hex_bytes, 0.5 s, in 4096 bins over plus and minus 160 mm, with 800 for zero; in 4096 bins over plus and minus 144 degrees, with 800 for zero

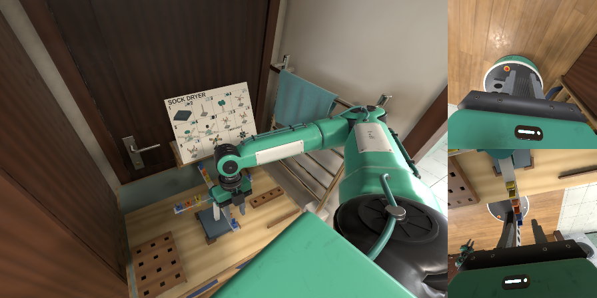R 38 577 333, 13 97 -23, 89 -1 46, 40. L -290 954 -367, 0 100 0, -63 0 77, 30. Base. Head -38 42. Camera 1658, 0 66 75, 100 0 0

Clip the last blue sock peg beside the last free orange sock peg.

79EC636078027FF80646A7FB7FB7FD800800800BA3800800800800800
